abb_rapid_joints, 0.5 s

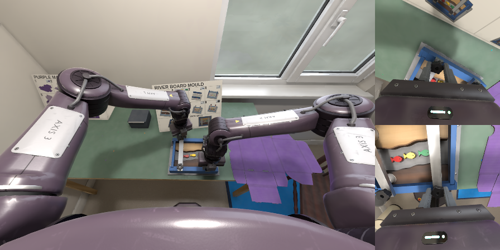R joints 86 32 -112 117 -70 -14 -7, 344 -101 82, -1 0 -100, 0 -100 0, 31. L joints 95 7 -124 76 -59 12 6, 517 34 81, 0 0 -100, 42 -91 0, 31. Torso joints 752. Base. Head 0 52. Camera 131 -1 696, 61 0 -79, 0 -100 0
T_ROB_R: MoveAbsJ [85.7,32.2,-112.1,117.3,-69.6,-14.1,-6.6], vmax, fine, tool0;
T_ROB_R: g_MoveTo 30.6;
T_ROB_L: MoveAbsJ [94.6,6.7,-123.6,75.8,-58.5,11.8,6.1], vmax, fine, tool0;
T_ROB_L: g_MoveTo 30.8;
Set_torso [752.0];
Set_base [0.0,0.0,0.0];
Set_head [0.0,52.1];

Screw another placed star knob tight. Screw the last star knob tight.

T_ROB_R: MoveAbsJ [83.5,33.0,-109.0,117.0,-72.4,-14.9,56.1], vmax, fine, tool0;
T_ROB_R: g_MoveTo 17.8;
T_ROB_L: MoveAbsJ [97.4,5.0,-127.7,77.0,-55.3,14.5,-54.2], vmax, fine, tool0;
T_ROB_L: g_MoveTo 17.6;
Set_torso [749.9];
Set_base [0.1,0.2,0.0];
